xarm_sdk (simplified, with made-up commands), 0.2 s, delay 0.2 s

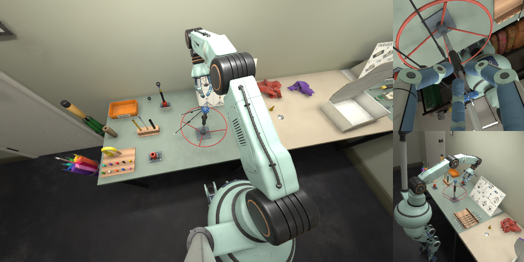R 515 71 243, -60 -9 -80, -65 -52 55, 18, tips 0 -17 147, 15 9 147, -15 8 146. Base. Camera 36 199 774, 45 -8 -89, -18 -98 0
arm.set_servo_cartesian([515.0, 70.7, 242.6, 145.3, 14.9, -61.3])
arm.set_gripper_position(110)
arm.move_thumb(0.0, -16.9, 146.5)
arm.move_index(15.4, 9.1, 146.8)
arm.move_middle(-14.7, 8.0, 146.4)
base.move(0.0, 0.0, 0.0)

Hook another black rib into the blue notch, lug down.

arm.set_servo_cartesian([514.5, 70.1, 242.8, 145.4, 14.9, -61.3])
arm.set_gripper_position(112)
arm.move_index(15.2, 9.1, 146.8)
arm.move_middle(-14.9, 8.3, 146.5)
base.move(-30.2, -57.6, 0.1)
